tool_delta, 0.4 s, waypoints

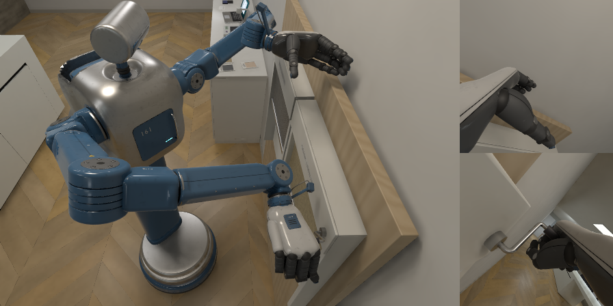R 181 735 218, 3 83 -56, 24 -55 -80, 0, tips 49 92 145, 29 59 90, 7 58 91, -14 54 83, -31 53 77. L 264 411 707, 24 15 -96, -97 9 -23, 136, tips 21 15 175, 30 -148 177, 6 -149 178, -18 -150 173, -40 -147 146. Camera 2265, 0 74 67, 100 0 0

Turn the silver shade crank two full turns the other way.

R510456563498500500500t499501499i500500500m500500500r500500500l501500500 L499499503500500500500
